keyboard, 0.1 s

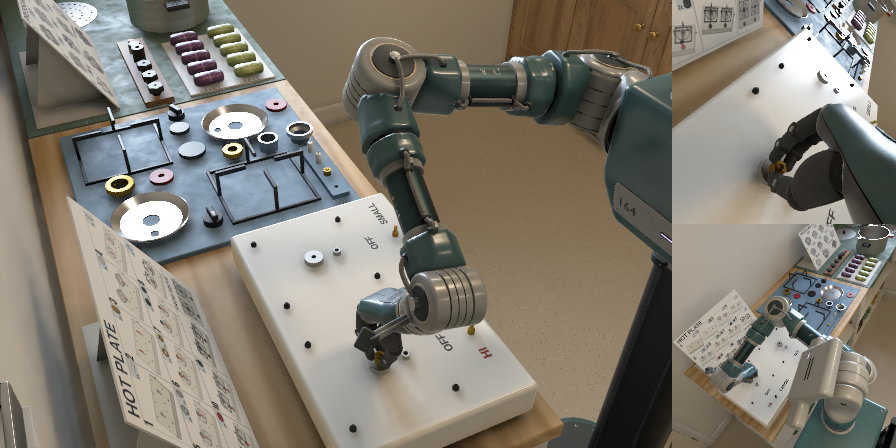R 49 805 663, 0 100 0, -55 0 84, 6, tips 16 35 124, 24 57 125, 6 56 125, -10 43 56, -22 42 51. Base. Camera 1767, -1 65 76, 100 2 0

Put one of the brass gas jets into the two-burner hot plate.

> r1 q1 x6 thumb 0 -5 2 index 1 3 1 middle 0 2 1
